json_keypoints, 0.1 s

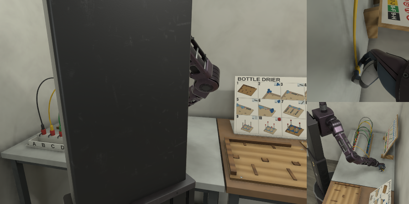R 415 -504 2, 16 -64 -75, 97 24 0, 3, tips 15 27 90, 15 49 91, 6 38 53, -9 35 47, -18 35 43. Base. Camera -447 138 420, 83 -48 -27, -50 -86 -1
{"arm": {"points": [395.5, -427.6, 92.0, 403.5, -507.1, 1.7, 426.0, -501.4, 1.7], "thumb": [14.8, 27.4, 89.8], "index": [15.5, 48.7, 91.0], "middle": [5.6, 37.6, 52.9], "ring": [-8.6, 35.2, 47.4], "little": [-18.2, 34.7, 43.1]}, "base": [0.0, 0.0, 0.000]}

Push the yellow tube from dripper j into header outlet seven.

{"arm": {"points": [395.7, -428.0, 91.7, 404.9, -507.0, 1.2, 424.7, -502.0, 1.2], "thumb": [15.6, 33.1, 87.6], "index": [16.3, 43.7, 88.8], "middle": [5.6, 37.6, 52.8], "ring": [-8.9, 35.5, 47.0], "little": [-17.7, 34.1, 42.9]}, "base": [0.1, 0.1, 0.000]}
